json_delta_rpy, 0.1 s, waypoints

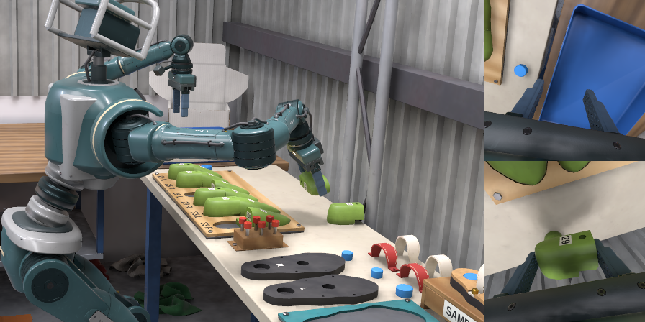R 521 -249 101, 44 8 -90, 8 99 13, 79. L 400 390 170, 1 0 -100, 0 100 0, 60. Base. Camera -489 -1890 633, 43 87 -24, 90 -43 5

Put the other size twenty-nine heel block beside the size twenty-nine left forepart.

{"right": {"position": {"x": 14.2, "y": 80.9, "z": 8.5}, "rotation": {"roll": 18.5, "pitch": 23.9, "yaw": -17.2}, "grip": 0.63}, "left": {"position": {"x": -0.3, "y": -0.1, "z": 0.2}, "rotation": {"roll": -0.1, "pitch": 0.0, "yaw": -0.2}}, "base": {"forward": 0.5, "left": -0.2, "turn_left": 0.0}}
